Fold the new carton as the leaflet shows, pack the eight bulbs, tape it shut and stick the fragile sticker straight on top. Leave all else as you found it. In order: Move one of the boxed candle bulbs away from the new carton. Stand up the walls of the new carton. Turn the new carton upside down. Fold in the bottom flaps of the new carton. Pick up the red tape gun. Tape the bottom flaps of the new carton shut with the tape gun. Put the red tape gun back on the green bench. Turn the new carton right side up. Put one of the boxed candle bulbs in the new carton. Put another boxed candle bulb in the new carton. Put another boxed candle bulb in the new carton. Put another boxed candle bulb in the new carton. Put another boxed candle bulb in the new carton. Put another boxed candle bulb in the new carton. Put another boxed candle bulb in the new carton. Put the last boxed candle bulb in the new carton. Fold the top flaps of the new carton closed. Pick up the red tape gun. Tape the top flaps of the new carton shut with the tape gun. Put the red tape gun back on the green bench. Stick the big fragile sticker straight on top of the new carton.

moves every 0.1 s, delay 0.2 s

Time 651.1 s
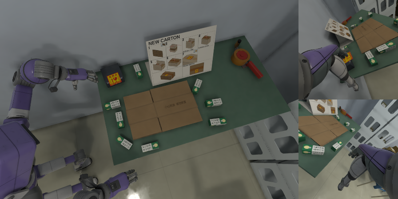C569 R467713229500600500591500542096t515488623i521606624m504606625r487607622e455689147 L414701343500600500409500458096t515512623i521394624m504394625r488393622e333697348

hold
R500498500 L500498500
R500494500e501501503 L500494500e502497500
R500488500e501499504 L499488500e502494500
R499483500e500495504 L499483500e502488499
R499478500e499489504 L500479499e504484499
R500475500e499486504 L500474500e505481499
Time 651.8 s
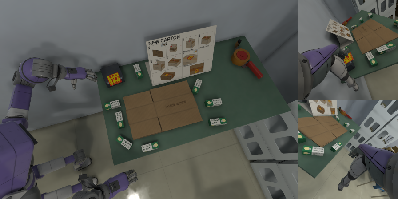C569 R467708229500600500591500542096t515488623i521606624m504606625r487607622e455688149 L413696343500600500409500458096t515512623i521394624m504394625r488393622e335695348

R500471500500500499500e500484505 L500471500e508481499
R500472500e499483505 L500472500e507481499
R500474500e499482504 L500474500501500499500e505480499
R500478500e499483503 L500477500e503481499
R500482500e499486502 L500482500500500500500e502484499
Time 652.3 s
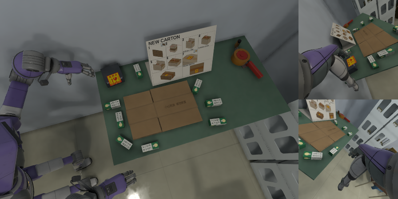C569 R467694229501600500591499542096t515488623i521606624m504606625r487607622e454679151 L413682343501600500409501458096t515512623i521394624m504394625r488393622e338684347

R500482500e498486502 L501482500e502484499
R500480500e498484502 L501480500e501482499
R500477500e498481502 L500477500e501479499
R500477500e498482502 L499477500e502480499
R500477500e498481502 L500477500e502480498
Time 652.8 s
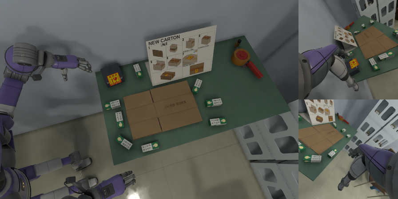C569 R467683229501600500591499542096t515488623i521606624m504606625r487607622e454671152 L413671343501600500409501458096t515512623i521394624m504394625r488393622e339675347

R500476500e498480502 L500476500e502478498
R500476500e498480502 L500476500e500478498
R500476500e497480502 L500476500e500478498
R500477500e497480502 L500477500e500478498
R500478500e497482501 L500478500e499479498
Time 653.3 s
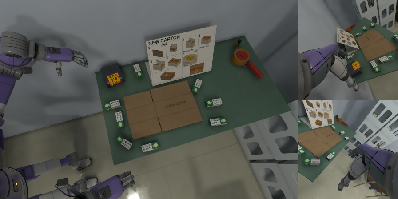C569 R467671229501600500591499542096t515488623i521606624m504606625r487607622e453661154 L413659343501600500409501458096t515512623i521394624m504394625r488393622e340664346

R500481500e496484501 L500480500e499481498
R500481500e495484501 L500481500e498481497
R500484500e494484500 L501484500e495480496
R501489501e493487499 L501489500e494483497
R501496501500500501500e496496501 L501496500
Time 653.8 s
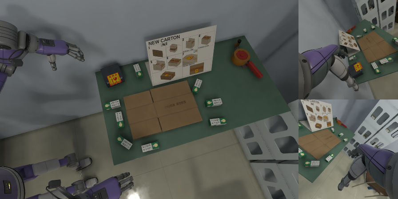C569 R467660229501600500591499542096t515488623i521606624m504606625r487607622e450652154 L413648343501600500409501458096t515512623i521394624m504394625r488393622e339653345

R501501500e499503503 L501501500
hold
L500498500500500500500
R499497500
hold
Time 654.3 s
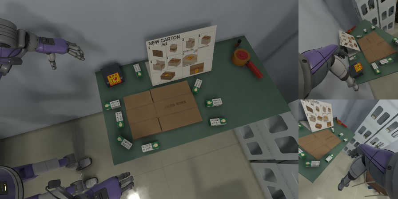C569 R468660229500600500591500542096t515488623i521606624m504606625r487607622e449651154 L414648343500600500409500458096t515512623i521394624m504394625r488393622e338651344

L505509497499501500500t500495501i500505501m500505500r500505500e497500500
L515529489497502501500t500490501i500510501m500511500r500511500e497505499
L523546483496503502500t500489501i500512501m500512500r500512500e500514498
L526552480496504502500t500488500i500512500m500512500r500512500
L527552480495504501500t500488500i500511500m500512500r500512500
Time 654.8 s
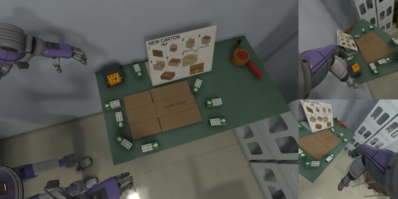C569 R467660229500600500591500542096t515488623i521606624m504606625r487607622e449651154 L419659339498600497408497461084t515503624i521404626m504403625r488403622e338653344

L527551480495504501500t500497500i500501500m500501500r500506500
L527553479495504501500t500492500i500504500m500503500r500506500e516530490
L527553479496504501500t500496500i500504500m500504500r500503500
L527553480496504501500t500497500i500501500m500502500
L527552481496503501500i500501500m500501500
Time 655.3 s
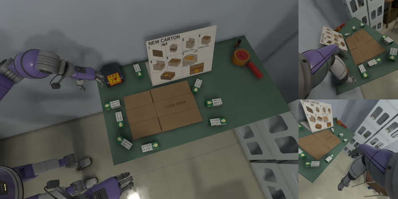C569 R467660229500600500591500542096t515488623i521606624m504606625r487607622e449651154 L433686328495599488406492468062t515491624i521415626m504413625r488415622e345667339

L526552480495503502500t500499500m500501500
L527553479495504502500t500494500i500504500m500503500
L527552480496504501500t499500500i500499500m500501500
L527552481496503501500t500496500i500502500m500502500
L522543484497503501500t500502500i500500499m500501500
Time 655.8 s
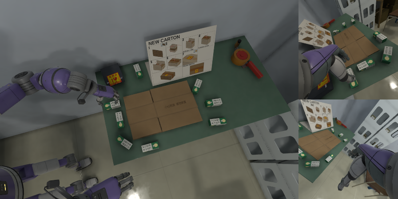C569 R467660229500600500591500542096t515488623i521606624m504606625r487607622e449651154 L447713318491598481404486476056t515487624i521417626m504416625r488416622e356680331

L511522491i500501500
L503505498
hold
Lt500501500
hold
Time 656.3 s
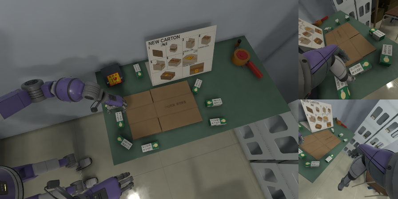C569 R467660229500600500591500542096t515488623i521606624m504606625r487607622e449651154 L453725313489597478404484479057t515489624i521417626m504417625r488416622e361685326

hold
L500499501
hold
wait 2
L502514492
L504529485499501500500t500497500i500502500m500503500r500503500
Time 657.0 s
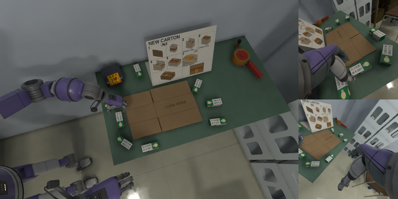C569 R467660229500600500591500542096t515488623i521606624m504606625r487607622e449651154 L453725314489597478404484478058t515489624i521417626m504417625r488416622e361685326

L504537485m500501500
L503534491t500492500i500504500m500502500
L501526496t500499500i500501500
L500519498t500495500i500503500m500503500
L500509500t500503500i500500499m500501500
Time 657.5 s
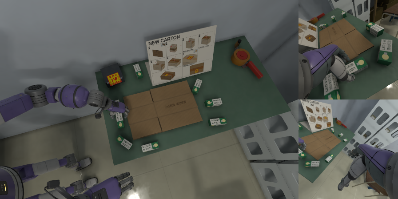C569 R467660229500600500591500542096t515488623i521606624m504606625r487607622e449651154 L454740308489597477403484480050t515484625i521420626m504419625r488419622e361691321

Li500500499
Lt500503500i500499500
Lt500497500i500503501m500503500r500503500
Lt500495500i500505501m500505500r500505500
Lt500495500i500505500m500505500r500505500
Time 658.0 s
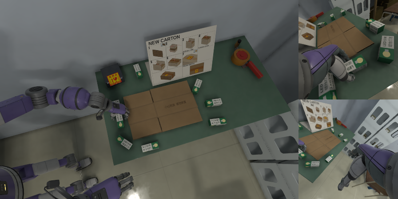C569 R467660229500600500591500542096t515488623i521606624m504606625r487607622e449651154 L454743308489597478403484480051t515486625i521420625m504420625r488419622e361692320

Lt500495500i500506500m500505500r500505500
Lt500496500i500506500m500505500r500505500
Lt500496500i500506500m500505500r500505500
Lt500496500i500506500m500505500r500505500
Lt500500499i500501500m500505500r500505500
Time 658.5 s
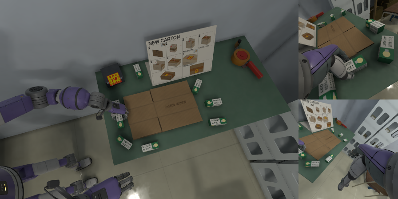C569 R467660229500600500591500542096t515488623i521606624m504606625r487607622e449651154 L454743308489597478403484479035t515479625i521429626m504429625r488428622e361692320

Lt500497499i500503499m500501499r500507500
Lt500492499i500504499m500501499
Lt501487498i500506498m500501499r500502500
Lt500486497i500507498m500503499r500502499
hold
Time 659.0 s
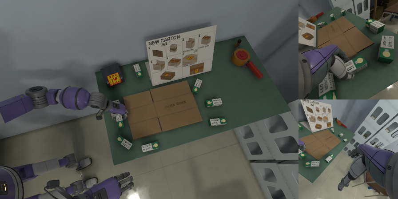C569 R467660229500600500591500542096t515488623i521606624m504606625r487607622e449651154 L454743308489597478403484479033t516479625i521431625m504431625r488433622e361692320

Lt500488498
hold
hold
hold
hold
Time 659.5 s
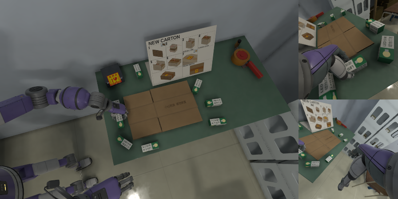C569 R467660229500600500591500542096t515488623i521606624m504606625r487607622e449651154 L454743308489597478403484479032t516478624i521431625m504431625r487433622e361692320

L500498500
L500489500
L500481501
L500484501
hold
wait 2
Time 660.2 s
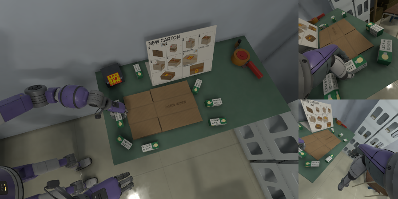C569 R467660229500600500591500542096t515488623i521606624m504606625r487607622e449651154 L454737308489597478403484479032t516478624i521431625m504431625r487433622e361690322

Lt499488498i500507499
hold
L500500499
hold
hold
hold
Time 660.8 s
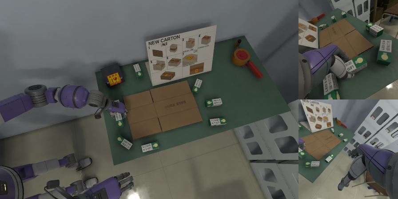C569 R467660229500600500591500542096t515488623i521606624m504606625r487607622e449651154 L454737308489597478403484479032t515478625i521431626m504431625r487433622e361690322

L489500497e490499506
L479500494
L473500493
L475501493
L480507495500500500500
L487512496
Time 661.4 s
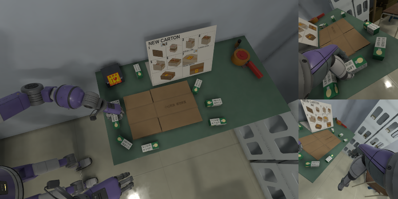C569 R467660229500600500591500542096t515488623i521606624m504606625r487607622e449651154 L446737306489597478403485479032t515478625i521431626m504431625r487433622e352691325

L493514498
L497512499t499491498i500505499r500502499
L500507500t500497500i500502500m500501500r500501500
Lt500501500i500499500m500499500r500499500
Lt500501500i500498500m500498500r500498500
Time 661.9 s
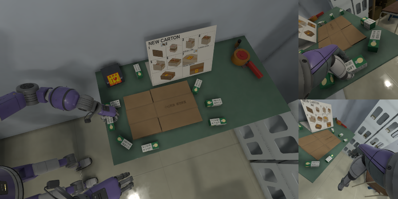C569 R467660229500600500591500542096t515488623i521606624m504606625r487607622e449651154 L441743304489597478403485479032t515479625i521431626m504431625r487433622e349692324

Lt500501500i500497500m500497500r500497500
Lt500502500i500497500m500497500r500497500
Lt500505500i500493500m500494500r500493500
Lt500508499i500490499m500491500r500488500
Lt500506499m500492500
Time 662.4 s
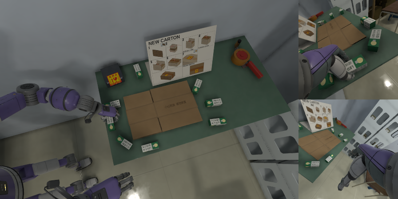C569 R467660229500600500591500542096t515488623i521606624m504606625r487607622e449651154 L441743304489597478403484479039t515482625i521428626m504428625r487429622e349692324

Lt500503500i500496500
hold
hold
hold
hold
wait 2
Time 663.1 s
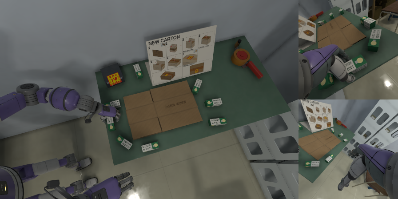C569 R467660229500600500591500542096t515488623i521606624m504606625r487607622e449651154 L441743304489597478403484479054t515488625i521419626m504419625r487418622e349692324

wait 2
L500490500
L500480500
L500471501
L500467500
L500464500
L500465500
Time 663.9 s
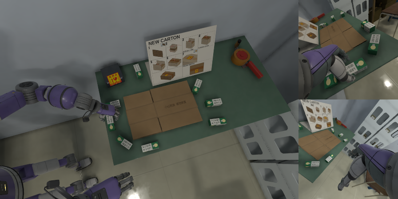C569 R467660229500600500591500542096t515488623i521606624m504606625r487607622e449651154 L441732304489597478403485479054t515488625i521419626m504419625r487418622e349689326

L500477500
hold
hold
hold
L500500500t504498500i500496500m500499500
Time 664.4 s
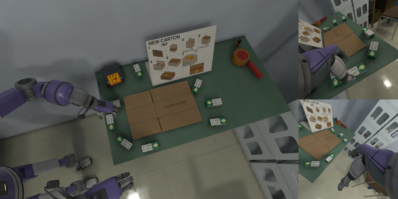C569 R467660229500600500591500542096t515488623i521606624m504606625r487607622e449651154 L441723304489597478403484479054t515488625i521419626m504419625r487418622e351686328

Lt530482498i501481498m500488502r500496500
Lt550459486i503459489m500462499r499485500
Lt549438468i504453480m500442487r497461494
Lt519431456i504460475m500448481r496447480
Lt488444461i503479483m500471483r496456477
Lt486470478i502489489m500489491
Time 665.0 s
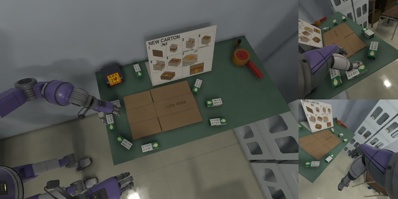C569 R467660229500600500591500542096t515488623i521606624m504606625r487607622e449651154 L441723304489597478403484479053t572440605i525374612m504370620r485390620e351686328

Lt493490491m500493493r499491491
Lt496496497m500494494
Rt505503501i500503499 Lt495498500i500499499
Rt534524502i501513494m500508499r500503499
Rt557554489i503522488m500522494r499512496
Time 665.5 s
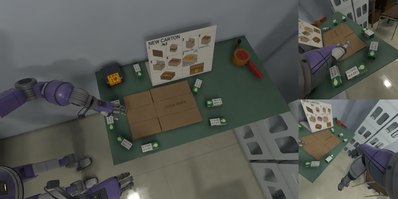C569 R467660229500600500591500542096t515488623i521606624m504606625r487607622e449651154 L441723304489597478403484479030t559397573i527357597m504348603r482355597e351686328

Rt553580469i505532477m500535486r497525488
Rt515588454i504525479m500532484r496528484
Rt485566461i503515486m501521486r497519486
Rm501512489r498510491
Rt489512492i501503496m500507493r499507493
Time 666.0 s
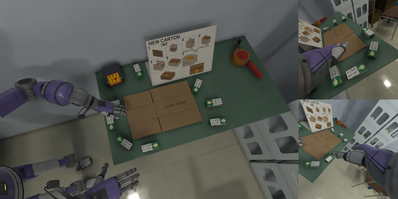C569 R467660229500600500591500542046t577580588i526639603m504644611r484635608e449651154 L441723304489597478403484479030t555396575i527357596m504347602r482355597e351686328

Rt493505498i500503496m500504496r499506493
R504506495502503504500e497500491 L497492495494498501500
R511517486507509511500e490502475 L493478486484494504500
R517525479511513516500e485508468 L489469480476490506500
R519528476512515518500t501500500e483512469 L489467478473489506500
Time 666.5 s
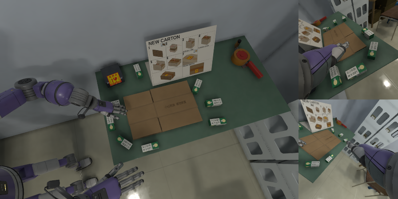C569 R468661228496600502592502539028t556604575i526640601m504653602r483644598e448651150 L440721303489595472404482478030t555396575i527357596m504347602r482355597e351686329

R518528477512515518500r500500501 L489473480473489507500
R518528478512515519500 L490476482473488508500
R517528478512514518500t498501500 L491481484474488508500e491503500
R518529477512515518500t499501500e484513481 L492483486474487508500
R517529476512515518500 L494487489474487508500
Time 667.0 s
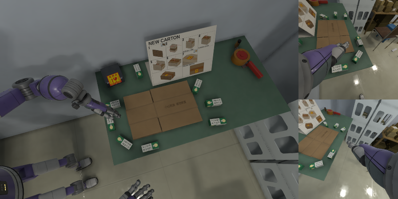C569 R477675217468591527594528517028t557603575i526640601m504653602r482645598e439657136 L435705291489570430413460473030t555396575i527357596m504347602r482355597e347687329

R517529477512515518500t501500500r500500499 L495490491475487509500
R517529477511515518500t500500499 L496494494475486510500
R517529477511515518500t499500500 L497497496475486510500
R516530477512515518500t499500500r500501500 L498503499475486510500
R516530477512515518500 L499506502475486509500
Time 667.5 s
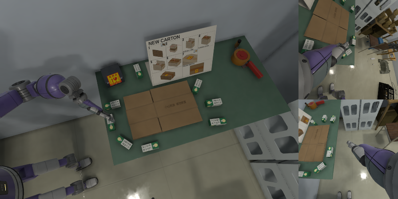C569 R485689207452569555583556502028t557603574i526640601m504653602r483644597e433663130 L433698285502531405427436477030t555396575i527357596m504347602r482355597e340692326

R515530478511514517500t498501500 L500512504476486509500
R515530478511515517500t500501500 L501518507476486510500
R514530478512515518500t501500500 L501523509476486511500
R514530478512515518500t501500500 L501528511476486511500
R511524483509511514500t501500500 L501524509481489509500
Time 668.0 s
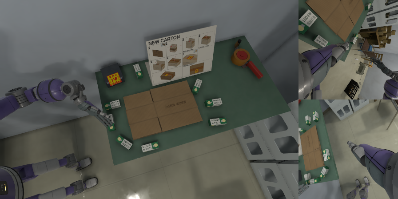C569 R493703196453538579560580497028t555604574i526640601m504653602r482645597e430669130 L433702287525490404443418494030t555396575i527357596m504347602r482355597e332699319

R506512492504506507500
Rt501499500 L500502501498498501500
Rt499500500
Rt498501500
Rt498501500
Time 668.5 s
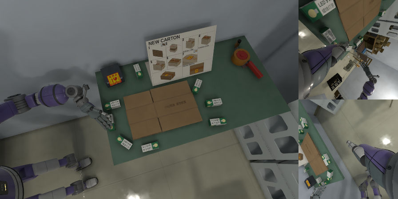C569 R497710191459522588546589499029t558603574i526641601m504653602r482645597e431672133 L434709290539473412452413505030t555396575i527357596m504347602r482355597e329703315

B501498502
Rt499500500 B501496505
B502493508
B503491510
B504489513
